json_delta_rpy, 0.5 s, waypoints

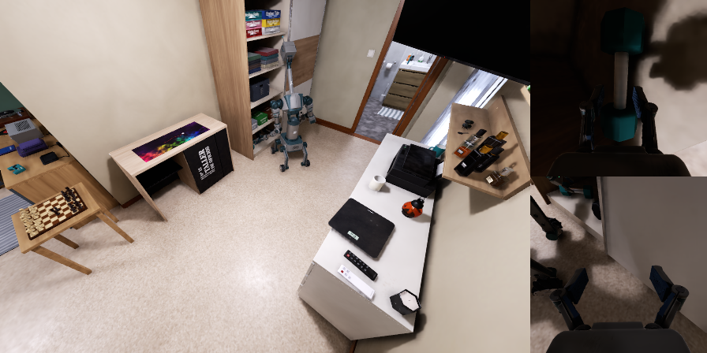R 505 -308 361, 25 81 -54, 97 -23 11, 96. L 380 458 153, 56 51 -66, -24 -66 -71, 48. Base. Camera -1954 974 1789, 67 -20 -71, -29 -96 0

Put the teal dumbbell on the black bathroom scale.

{"right": {"position": {"x": -0.1, "y": 0.1, "z": 0.3}, "rotation": {"roll": -0.1, "pitch": 0.0, "yaw": 0.0}}, "left": {"position": {"x": 30.7, "y": 27.3, "z": -44.7}, "rotation": {"roll": 0.0, "pitch": 0.2, "yaw": 0.2}}, "base": {"forward": 0.1, "left": -0.2, "turn_left": 0.0}}
